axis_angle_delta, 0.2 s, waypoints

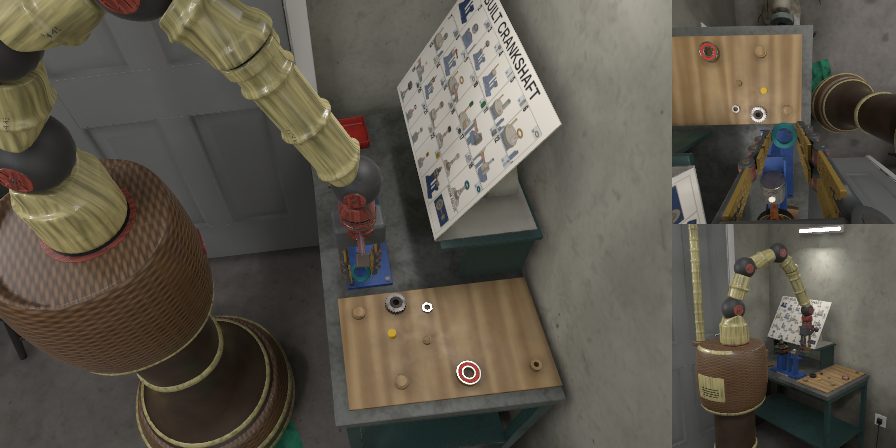R 488 -235 206, 0 1 -100, -96 28 1, 40. Base. Camera 302 -709 1096, 17 55 -82, 92 -39 -7

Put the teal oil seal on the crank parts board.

position: -1.3 -3.2 -4.4; rotation: -1.00 -0.06 0.01 0.6; gripper: 3.4
